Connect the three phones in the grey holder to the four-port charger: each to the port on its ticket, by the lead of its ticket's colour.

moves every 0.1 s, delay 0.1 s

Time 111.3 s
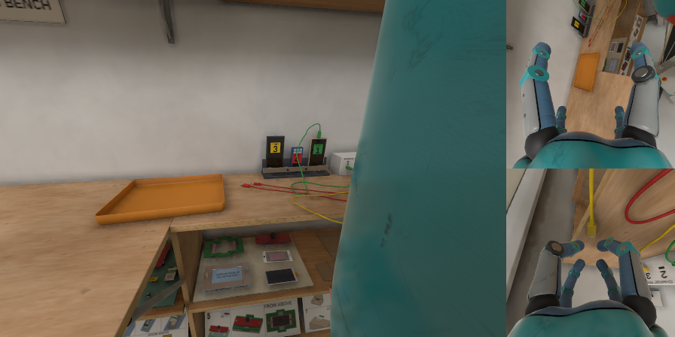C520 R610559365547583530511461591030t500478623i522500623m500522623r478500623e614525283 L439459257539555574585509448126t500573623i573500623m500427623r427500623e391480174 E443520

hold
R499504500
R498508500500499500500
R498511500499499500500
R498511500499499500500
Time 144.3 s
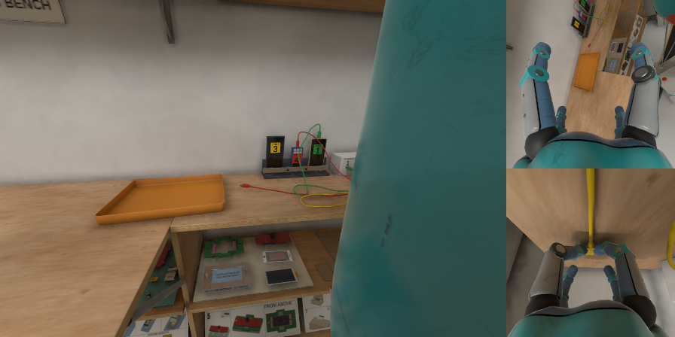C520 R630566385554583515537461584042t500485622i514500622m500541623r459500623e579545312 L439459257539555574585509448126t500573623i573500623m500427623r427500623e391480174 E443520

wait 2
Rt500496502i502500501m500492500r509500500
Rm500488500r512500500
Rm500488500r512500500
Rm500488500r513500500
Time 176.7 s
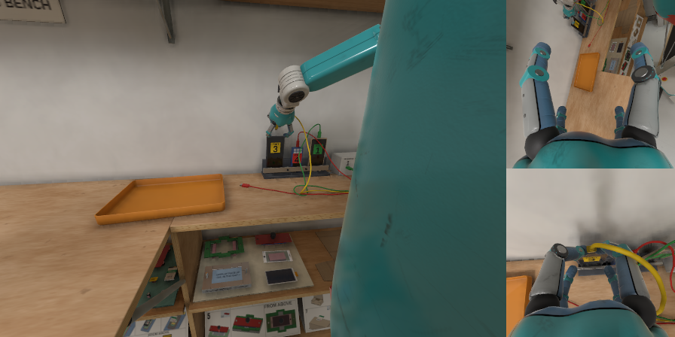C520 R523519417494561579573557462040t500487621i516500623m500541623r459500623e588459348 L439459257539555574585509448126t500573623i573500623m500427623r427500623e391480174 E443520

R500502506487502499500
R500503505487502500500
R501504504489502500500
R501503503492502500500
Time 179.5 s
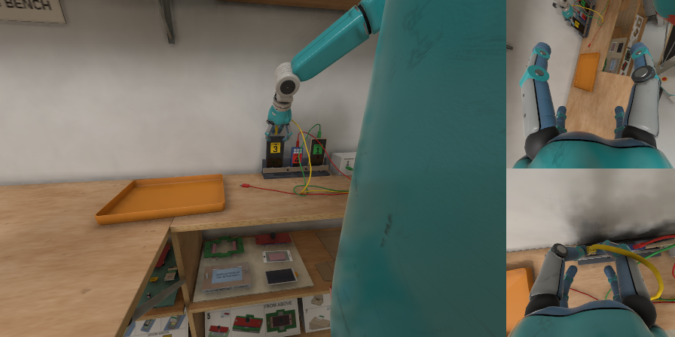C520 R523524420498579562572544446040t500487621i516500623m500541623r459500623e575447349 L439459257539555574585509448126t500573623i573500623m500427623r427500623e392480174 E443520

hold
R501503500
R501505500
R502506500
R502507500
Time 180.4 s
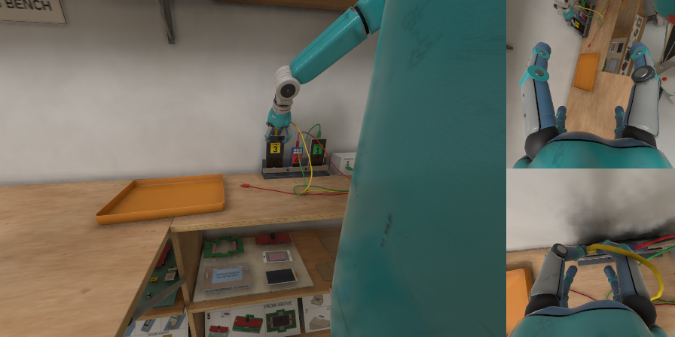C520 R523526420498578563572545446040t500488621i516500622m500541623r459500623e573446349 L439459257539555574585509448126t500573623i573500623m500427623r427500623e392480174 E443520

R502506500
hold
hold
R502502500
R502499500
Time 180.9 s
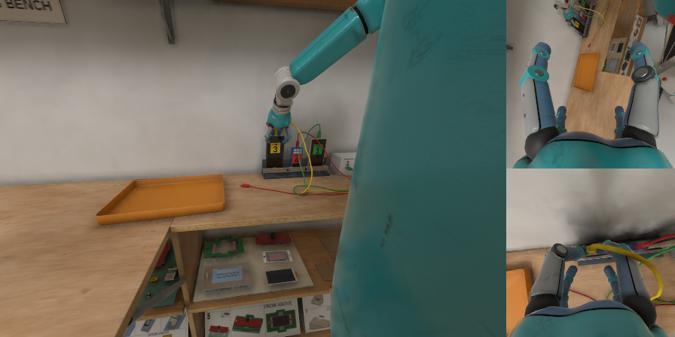C520 R523526420498578563572545446040t500488621i516500622m500541623r459500623e572446350 L439459257539555574585509448126t500573623i573500623m500427623r427500623e391480174 E443520

R502498500
R502498500
hold
hold
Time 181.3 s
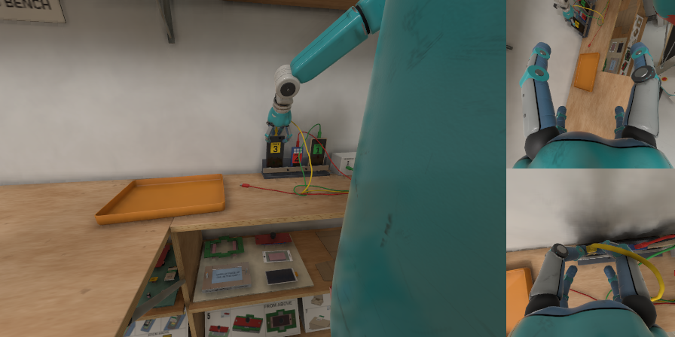C520 R523526420498579562572544446040t500488621i516500622m500541623r459500623e573446349 L439459257539555574585509448126t500573623i573500623m500427623r427500623e392480174 E443520

Rt500494499i504500500
Rt500494498
Rt500494498i504500499
Rt500494498i505500499
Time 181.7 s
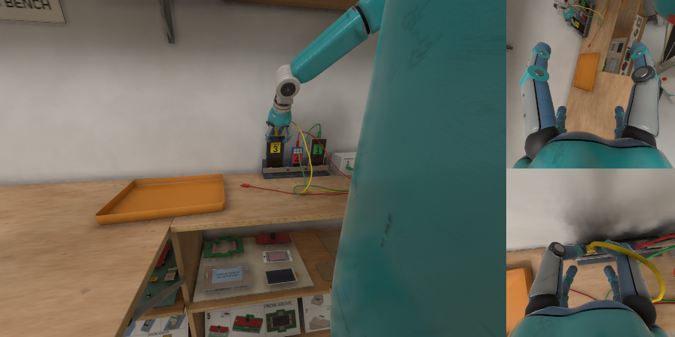C520 R523526420498579562572544446044t500484620i518500622m500541623r459500623e573446349 L439459257539555574585509448126t500573623i573500623m500427623r427500623e392480174 E443520

Rt500491500i505500500
R500498499t500494502i505500501
Rt500496504
hold
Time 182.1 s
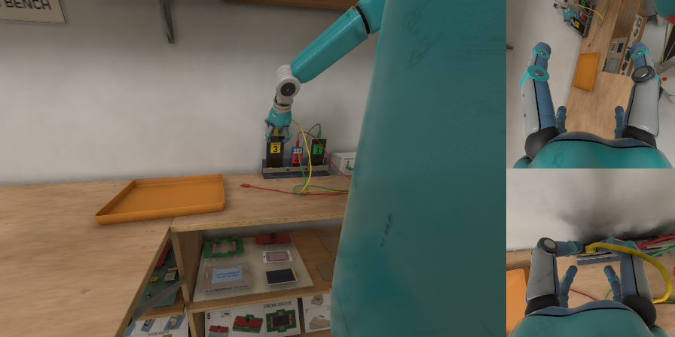C520 R523526420498579562572544446052t500475619i522500622m500541623r459500623e573446349 L439459257539555574585509448126t500573623i573500623m500427623r427500623e392480174 E443520

hold
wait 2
R502495488t500500501i502500501m500492501r509500500
R503492476500501501500m500488501r512500500
R501494475499504505500m500488500r512500499
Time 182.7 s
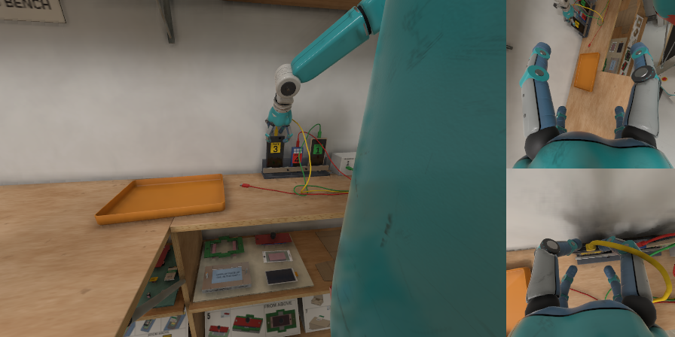C520 R524525418499579562572544446052t500474623i524500623m500540623r460500623e577448349 L439459257539555574585509448126t500573623i573500623m500427623r427500623e392480174 E443520

R499497480497508510500t500503499i496500499m500498499r503500499
R497498484496510513500t500509497i488500496m500493497r508500497
R496499486496511514500t500501500i498500500m500498500r501500500
R496501487496511514500t500503499i496500499m500492499r507500499
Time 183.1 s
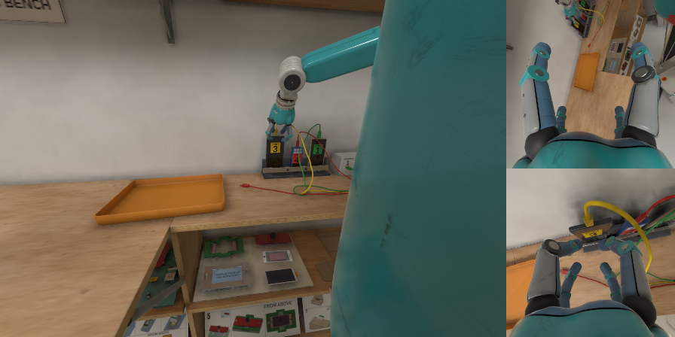C520 R522524408494581559559550437040t500477622i522500622m500531623r470500622e590464348 L439459257539555574585509448126t500573623i573500623m500427623r427500623e392480174 E443520

R495502487495511514500t500495501i508500502m500498501r502500501
R494502488495511514500t500496501i506500501
R493503489495511514500m500500501
R492504490494512514500
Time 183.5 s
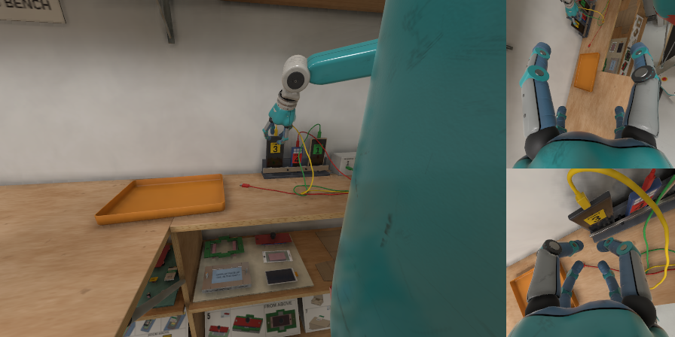C520 R520525403486582555536556425036t500476623i523500623m500526623r475500622e594471347 L439459257539555574585509448126t500573623i573500623m500427623r427500623e392480174 E443520

R492505490493512514500
R491506491493511513500
R491507492493511513500
R491507492493512513500
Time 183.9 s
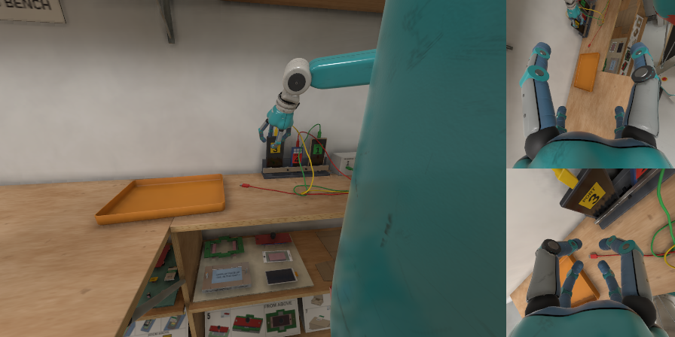C520 R516528398478584550510553416038t500474623i525500623m500526623r475500623e595477346 L439459257539555574585509448126t500573623i573500623m500427623r427500623e392480174 E443520

R491508493493512512500
R490509494492511512500
R489509495492511512500
R490510496491512512500
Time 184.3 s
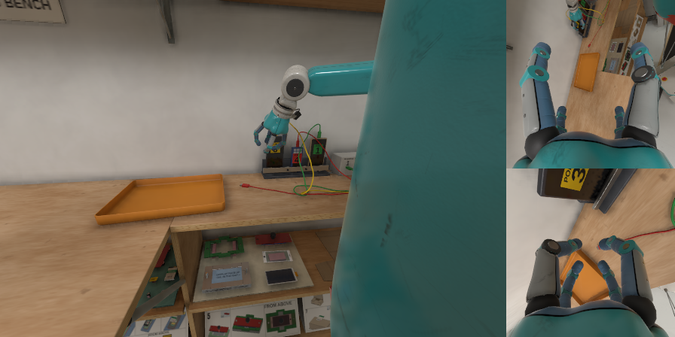C520 R511532395471584545485542411038t500474623i525500623m500526623r475500623e595483346 L439459257539555574585509448126t500573623i573500623m500427623r427500623e392480174 E443520

R490510496491512512500
R490510496491512511500
R490510497491511511500
R490511498490511511500
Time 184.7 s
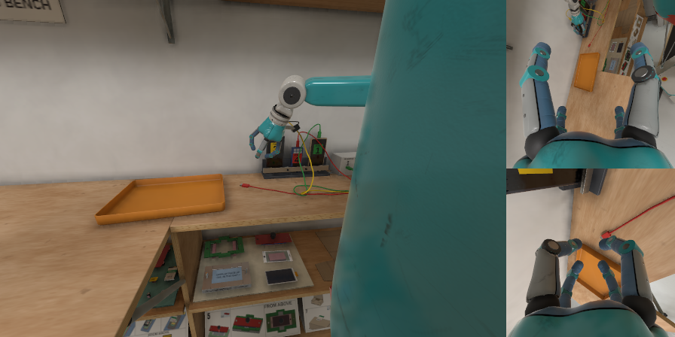C520 R506537393464584539462525411038t500474623i525500623m500526623r475500623e593491346 L439459257539555574585509448126t500573623i573500623m500427623r427500623e391480174 E443520

R490512499490512511500
R491511499490512510500
R492511500489511510500
R491512501489511510500
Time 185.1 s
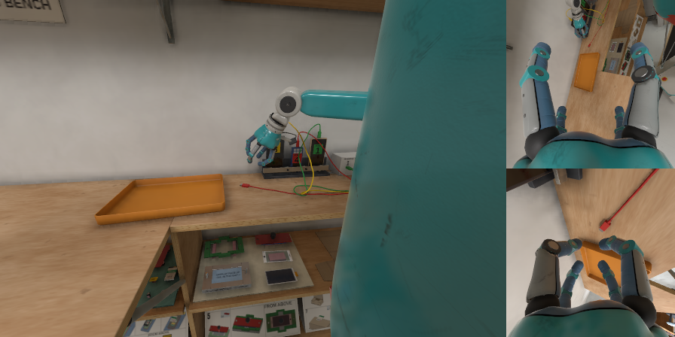C520 R501542393457584534444504417038t500474623i525500623m500526623r475500623e591500346 L439459257539555574585509448126t500573623i573500623m500427623r427500623e392480174 E443520

R492513501489512509500
R493512502488512509500
R493511502488511509500
R494511502488511509500
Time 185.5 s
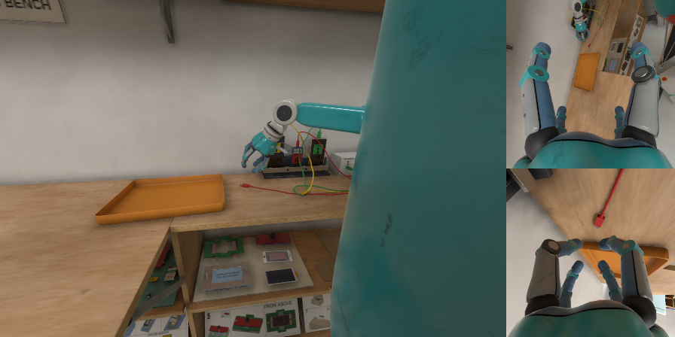C520 R497548393450582527431482430038t500474623i525500623m500526623r475500623e588508344 L439459257539555574585509448126t500573623i573500623m500427623r427500623e392480174 E443520

R495511503488511508500
R496510503490509507500
R497509504492507506500
R497512505495504503500
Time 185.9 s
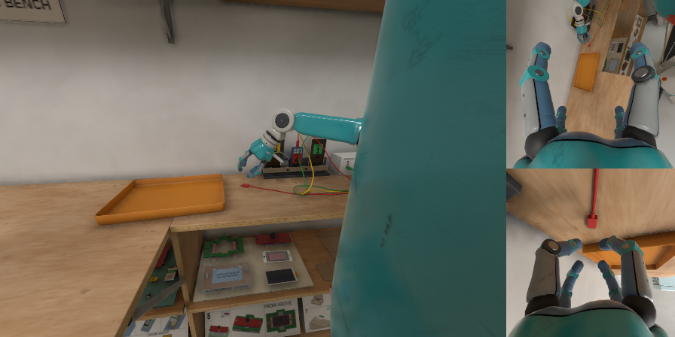C520 R494553394444580521425462446038t500474623i525500623m500526623r475500623e584514343 L439459257539555574585509448126t500573623i573500623m500427623r427500623e392480174 E443520

R498514507498502501500
R499509504
R500502501
hold
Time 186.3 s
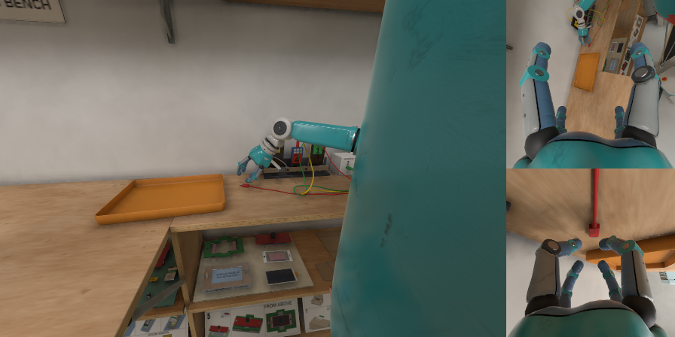C520 R493559397442579520424457451038t500474623i525500623m500526623r475500623e582518342 L439459257539555574585509448126t500573623i573500623m500427623r427500623e392480174 E443520

hold
R499503499500499500500
R498507497500498500500
R498510497
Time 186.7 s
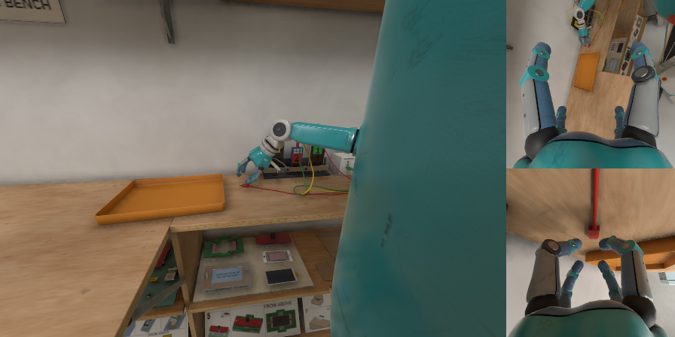C520 R492560396442579519425457450038t500474623i525500623m500526623r475500623e581518342 L439459257539555574585509448126t500573623i573500623m500427623r427500623e392480174 E443520

R498511498500499500500
R499509498
R500505499
hold
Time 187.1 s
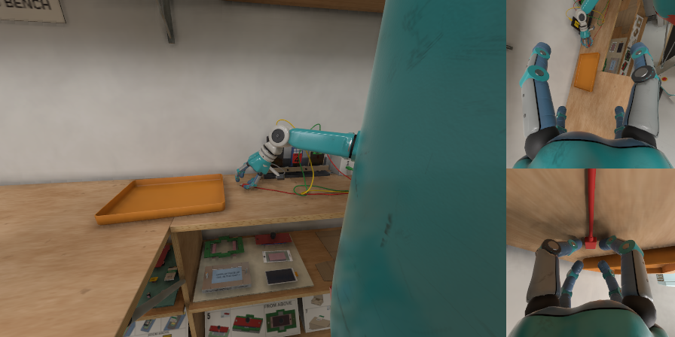C520 R491564396442579518425457449038t500474623i525500623m500526623r475500623e580520341 L439459257539555574585509448126t500573623i573500623m500427623r427500623e392480174 E443520

hold
R500500499
hold
Rt500504500i496500500m500496500r503500500
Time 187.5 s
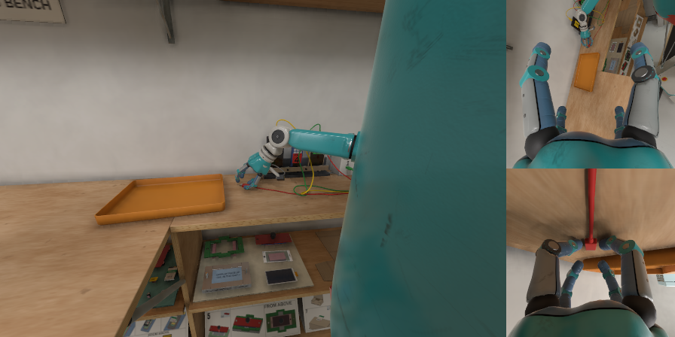C520 R491565396442579518425457449037t500475623i525500623m500526623r475500623e580520341 L439459257539555574585509448126t500573623i573500623m500427623r427500623e392480174 E443520

R500501500t500511500i488500500m500488500r511500500
R500502500t500511500m500488500
R500501500t500503499i495500498m500494498r505500499
R501501500t500507495i487500493m500488493r511500494
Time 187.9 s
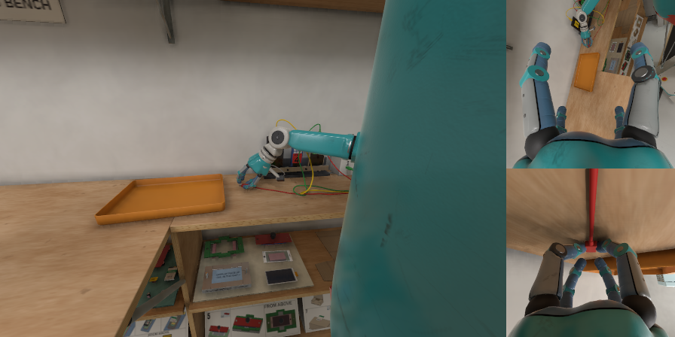C520 R491565396442579518425457449020t500483624i519500624m500516624r483500623e580521341 L439459257539555574585509448126t500573623i573500623m500427623r427500623e392480174 E443520

R501502500t500512492i480500488m500483489r516500490
R501502499t500515491i476500485m500481487r519500487
Rt500517490i474500483m500484489r517500489
Rt500519488i471500480m500485489r516500489
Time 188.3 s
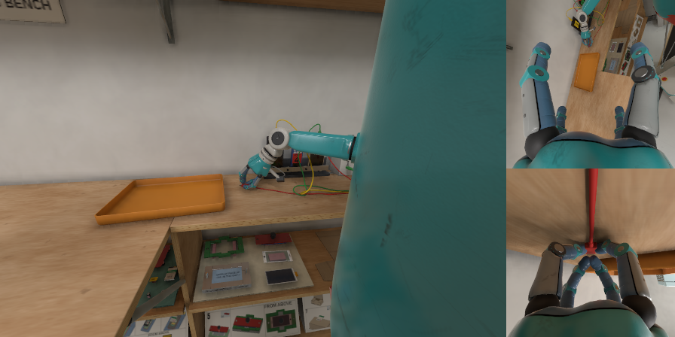C520 R491566396442579518425457449007t500484621i517500622m500504616r493500616e580521341 L439459257539555574585509448126t500573623i573500623m500427623r427500623e392480174 E443520

Rt500520487i470500479m500485488r517500488
Rt500520488
Rm500501503r500500503
Rm500511505r488500505
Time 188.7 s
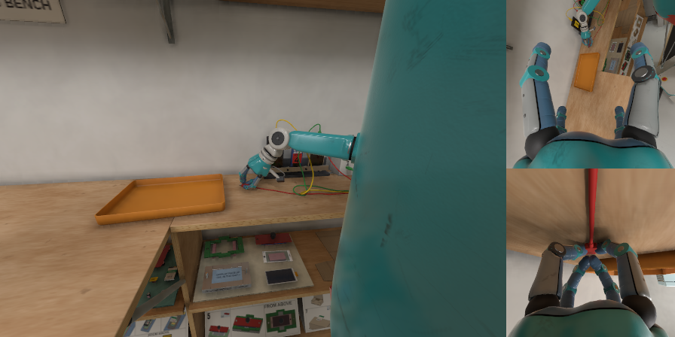C520 R491566396442579518425457449005t500485621i517500622m500504616r493500616e580521341 L439459257539555574585509448126t500573623i573500623m500427623r427500623e392480174 E443520

Rm500513506r487500506
Rm500514506r486500505
Rt500519488m500514505r486500504
Rm500514505r485500504
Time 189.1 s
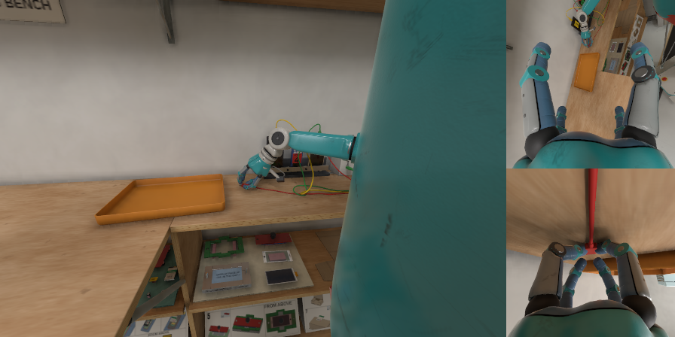C520 R491566396442579518425457449019t500485621i517500622m500517623r480500623e580521341 L439459257539555574585509448126t500573623i573500623m500427623r427500623e392480174 E443520

Ri470500478m500515503r485500503
Rm500515502r485500502
Rm500515501r485500501
Rm500515501r485500500
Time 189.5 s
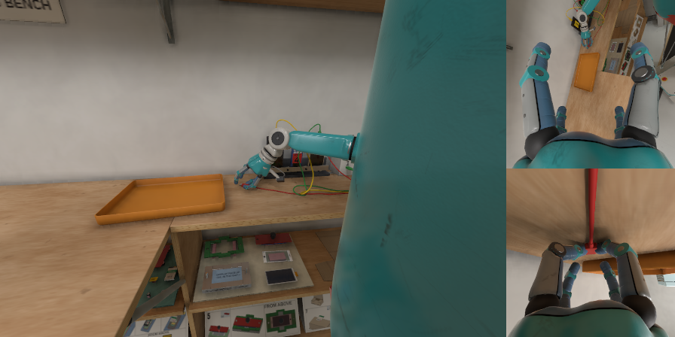C520 R491566396442579518425457449035t500485621i517500622m500533626r463500626e580521341 L439459257539555574585509448126t500573623i573500623m500427623r427500623e392480174 E443520

hold
hold
hold
Rm500506497r491500497
Rm500516498r487500498
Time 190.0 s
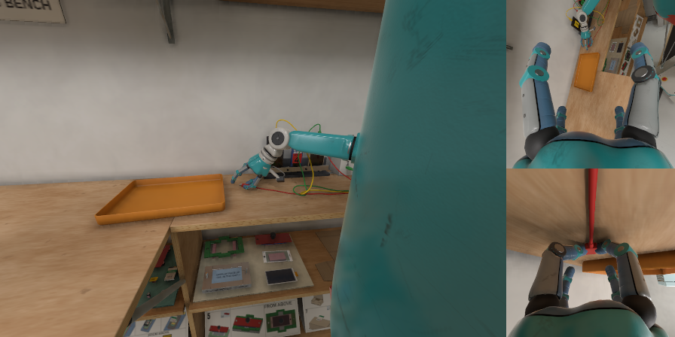C520 R491566396442579518425457449047t500485621i517500622m500546627r451500626e580521341 L439459257539555574585509448126t500573623i573500623m500427623r427500623e392480174 E443520

hold
Rm500511499r493500500
Rm500509499r495500500
Rm500507499r495500500
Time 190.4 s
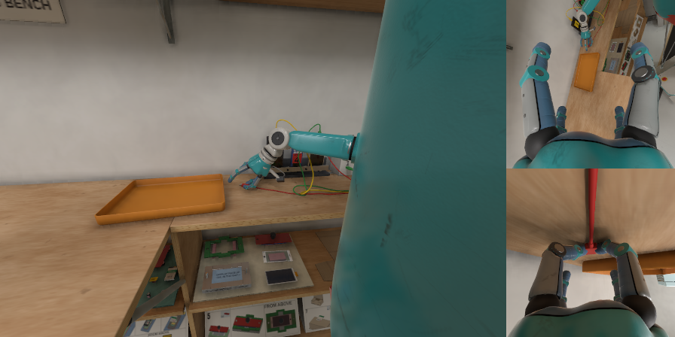C520 R491566396442579518425457449061t500485621i517500622m500560626r439500625e580521341 L439459257539555574585509448126t500573623i573500623m500427623r427500623e392480174 E443520

Rm500507499r495500500
hold
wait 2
Rm500514494r487500495
Rm500515493r485500493
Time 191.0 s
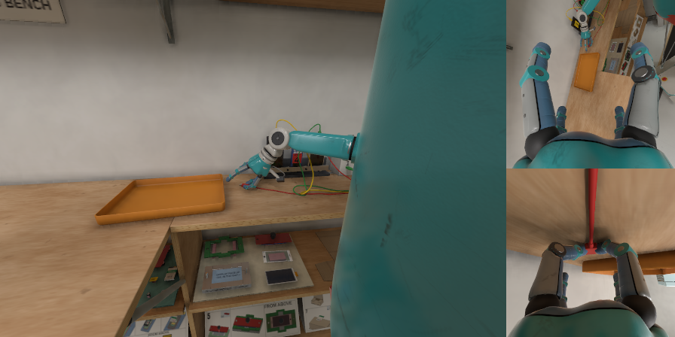C520 R491566396442579518425457449070t500485621i517500622m500568624r433500625e580521341 L439459257539555574585509448126t500573623i573500623m500427623r427500623e392480174 E443520

Rm500515493r485500493
Rm500514492r486500492
Rm500513491r486500491
Rm500512491r487500490
